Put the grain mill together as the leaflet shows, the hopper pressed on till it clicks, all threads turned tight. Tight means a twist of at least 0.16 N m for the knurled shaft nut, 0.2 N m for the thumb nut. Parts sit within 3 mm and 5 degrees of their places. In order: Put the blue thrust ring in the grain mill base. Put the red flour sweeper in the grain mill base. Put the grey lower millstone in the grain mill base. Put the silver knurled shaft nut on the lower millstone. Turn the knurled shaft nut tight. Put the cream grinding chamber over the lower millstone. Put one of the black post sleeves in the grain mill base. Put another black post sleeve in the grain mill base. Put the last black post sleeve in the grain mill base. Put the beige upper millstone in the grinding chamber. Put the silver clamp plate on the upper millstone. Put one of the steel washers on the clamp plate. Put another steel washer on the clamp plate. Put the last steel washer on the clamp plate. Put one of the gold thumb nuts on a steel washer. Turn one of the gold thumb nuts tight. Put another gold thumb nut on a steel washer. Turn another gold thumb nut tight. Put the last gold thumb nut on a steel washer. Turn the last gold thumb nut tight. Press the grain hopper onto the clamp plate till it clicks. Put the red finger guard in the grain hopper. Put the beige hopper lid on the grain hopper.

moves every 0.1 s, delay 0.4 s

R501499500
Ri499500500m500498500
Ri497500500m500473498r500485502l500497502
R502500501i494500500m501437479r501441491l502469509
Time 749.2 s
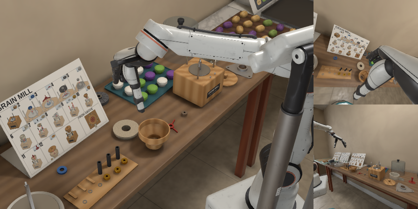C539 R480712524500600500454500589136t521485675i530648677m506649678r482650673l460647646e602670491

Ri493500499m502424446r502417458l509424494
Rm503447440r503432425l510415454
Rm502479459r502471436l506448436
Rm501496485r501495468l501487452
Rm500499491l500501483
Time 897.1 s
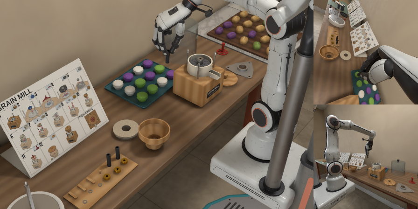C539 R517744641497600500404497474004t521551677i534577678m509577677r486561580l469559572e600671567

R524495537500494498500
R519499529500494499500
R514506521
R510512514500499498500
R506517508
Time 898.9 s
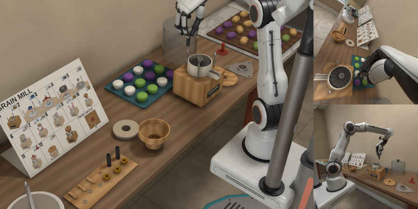C539 R538746674498600500409498458004t521551677i534577678m509577677r486561580l469559572e596679593

hold
R499507499499500499500
R498515499498500497500
R499517500
R500513499
R501512499500500500500
R501514499
R501516500
R502515500
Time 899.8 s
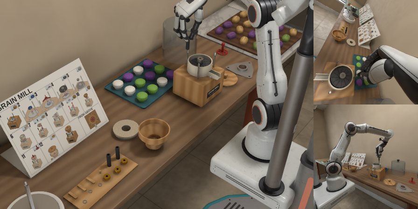C539 R537752674501600498409500458004t521551677i534577678m509577677r486561580l469559572e594680595

R501514499t501508497i499496498m499498499
R501511499t501506498
R500512499
R500512499i499496499m500499500l500500501
R500512499
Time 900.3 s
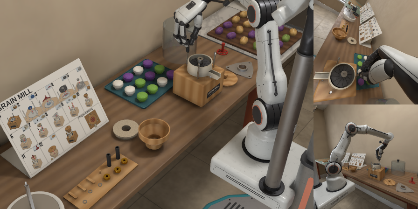C539 R537759674501600497409500458004t522551677i534576678m509577678r486561580l469559572e594680596

R500512500t500507498
R500512499t500508497i499495498m500498499l501500500
R500512499t500509497
R500508500
R500505500
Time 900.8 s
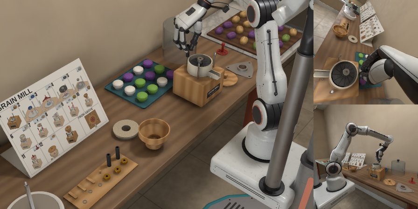C539 R538766674501600497409500458005t523551676i534577678m508577678r486561580l468559573e594681597

hold
R500501499
hold
hold
Rt500509498
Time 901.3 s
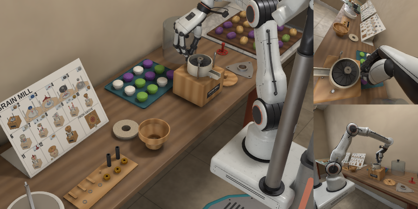C539 R538771673501600497409500458004t522551676i534576678m508577677r486561580l469560572e594681598

Rt500504499i499498499m500499500
Rt500499500i500501500m500501500
hold
Rt500499500i500502500m500502500
Rt500498500i500502500m500503500
Rt500497500i500503500m500504500
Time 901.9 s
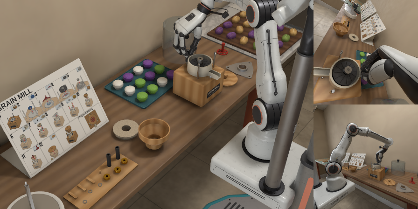C539 R538771673501600497409500458006t522550676i534577678m508577677r486561580l469560572e594681598

Rt500497500i500503500
Rt500499500i500505500m500505500r500499502l500499502
Rt500501500i500505500r500500505l501497507
Rr500498506l500498505
R500495499r500495506l501498507
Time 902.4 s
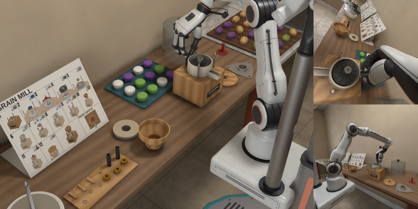C539 R537771674501600497409500458013t522546676i534581678m508581677r486561580l469560572e594681598

R500489499r500496506l501499506
R501481499r500498505l501499505
R501477499
R500476500r500500502
R500480499r500501502
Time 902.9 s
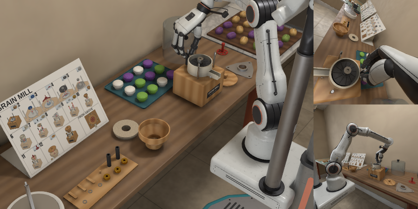C539 R537769673501600497409500458017t522547676i534585678m508585677r486556589l469556582e594681598

R501486499r500501502
hold
Rl500500501
hold
R500499499t500499500i500501500m501502500
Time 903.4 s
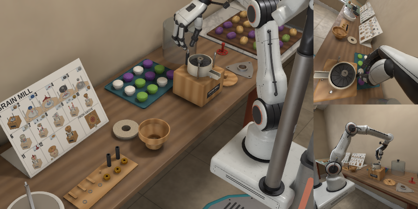C539 R537759674501600498409500458017t522547676i534585678m508585677r486557593l470556584e594680596

R499494498t500497500i500504500m501504500l501500500
R498487496
R496485491
R493491485t500499500
R487498476
R480500467
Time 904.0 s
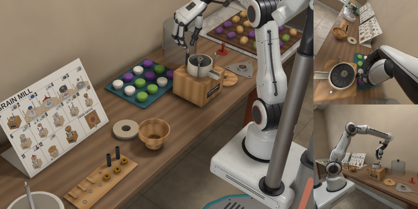C539 R537758673501600497409500458020t522546676i534587678m509587677r486557594l470556585e594680596

R475501459
R474502455
R474503455500501501500
R473502454
R473502454
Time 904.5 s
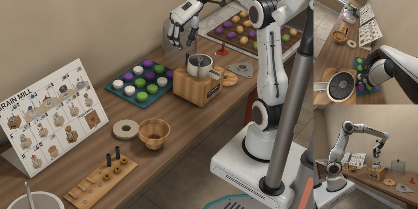C539 R530755661501600498409500458024t522544676i534589678m509589677r486557594l470556585e594675585

R473503455500500501500
R473504455
R474504456
R474505455
R473506455500500502500
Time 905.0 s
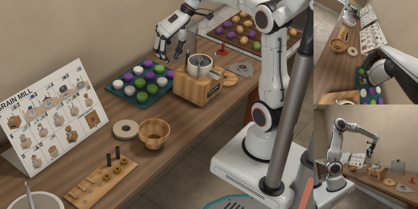C539 R515757637502600498409501459024t522544676i534589678m509589677r486557594l470556585e597672570

R474507456
R474509456
R473510455
R473510456500501502500
R474511456
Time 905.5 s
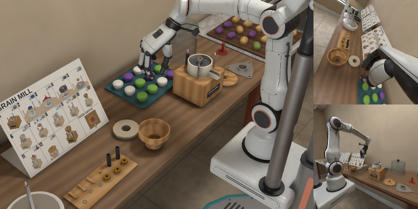C539 R500760613502600499409501459024t522544676i534589678m509589677r486557594l470556585e599670562

R474511457
R474513457
R475514458
R475514458
R474514458
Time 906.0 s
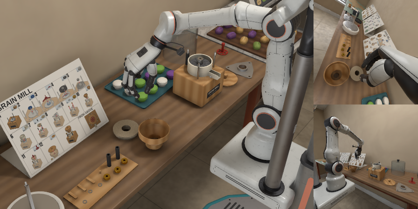C539 R485766589502600500408501460024t522544676i534589678m509589677r486557594l470556585e598670560

R474514457
R475514458
R476513461500501502500
R479513466
R484515473
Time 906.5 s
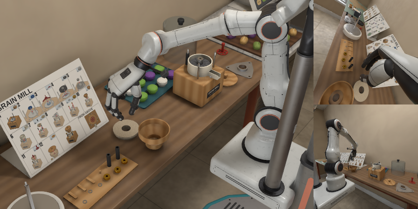C539 R472774568502600500408501460024t522544676i534589678m509589677r486557594l470556585e592671560

R489518480
R493520488
R496521495
R499516499
hold
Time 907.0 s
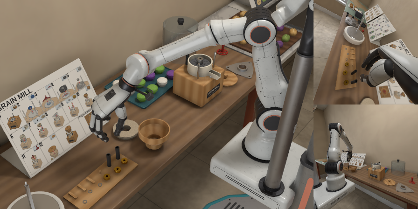C539 R459783547501600500408501461024t522544676i534589678m509589677r486557594l470556585e579674558

R501500501
hold
hold
R501499500
hold
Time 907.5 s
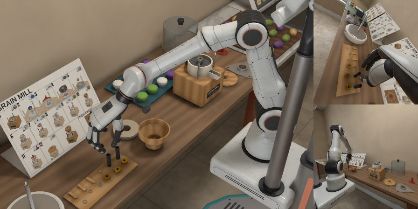C539 R457791545500600500408500461024t522544676i534589678m509589677r486557594l470556585e576675558

R502499501
hold
hold
R501499500
hold
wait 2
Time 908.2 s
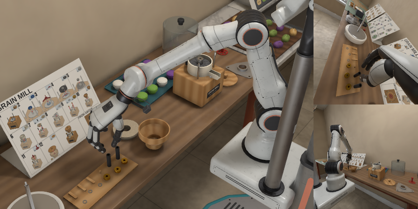C539 R458791545500600500408500461024t522544676i534589678m509589677r486557594l470556585e576675558

R501508500
R502517499
R502520499
R502516500
R502515500
R501512500
R501507500
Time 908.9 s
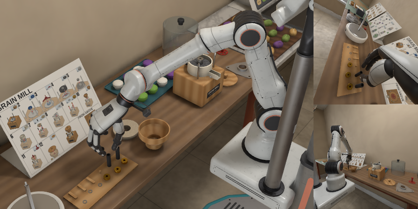C539 R458796545500600500408500461024t522544676i534589678m509589677r486557594l470556585e573676558

hold
hold
Rt500502500i500498500m500498500
Rt500505500i500496500m500496500
hold
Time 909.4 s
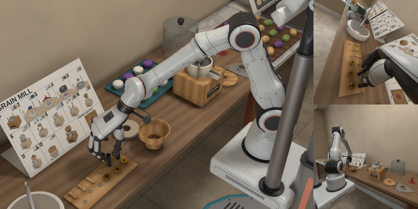C539 R458802545500600500408500461024t522544676i534589678m509589677r486557594l470556585e570677558

Rt500504500i500496500m500496500
Rt500504500i500496500m500496500
Ri500496500m500496500
Rt500504500i500496500m500496500
Rt500504500i500496500m500496500
Rt500499500i500501500m500495500
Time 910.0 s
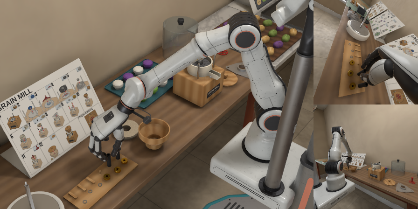C539 R458802545500600500408500461014t522549676i534585678m509584677r486557594l470556585e571677558

R501499501500499500500t500503499i499499500m499500500
Rt500507498i499497499m499499499r500500497l500500497
Rt500508498r500500496l501500496
Rm500498499r500500496
R501496500i499496499m500497499r500500496l501501496
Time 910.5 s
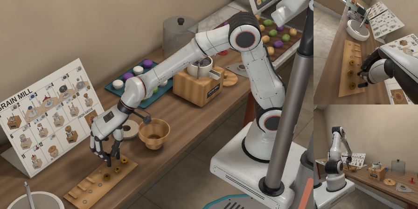C539 R458802545500600500408500460008t522551677i534581678m509579678r486557594l470556585e570677558

R501492500r500500496
R501487500t501506498r500501496l501501497
R501485500t502507498r500501496l500501497
R501484500r499501496l500501497
R501483500i499495498m500497498r499501496l500501497
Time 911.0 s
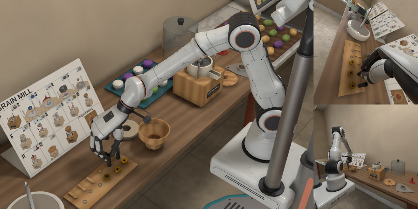C539 R458801545500600500408500460005t521554676i534581678m509579678r486557588l470556579e571677558

R501488500t501507498l500501497
Rr500502498
Rr500502498l500501498
Rt501508498m500497499
R501497501r499502499
